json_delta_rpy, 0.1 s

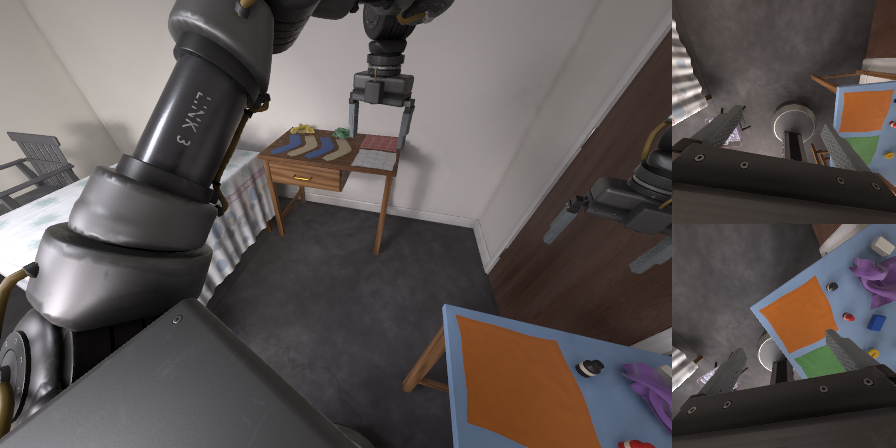R 598 -176 362, 0 0 -100, 0 -100 0, 110. L 603 265 468, 0 0 -100, 0 -100 0, 110. Base. Head 34 41. Camera 121 48 659, 62 42 -66, 56 -83 0

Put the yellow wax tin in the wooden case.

{"base": {"forward": 3.3, "left": -0.1, "turn_left": -2.7}}
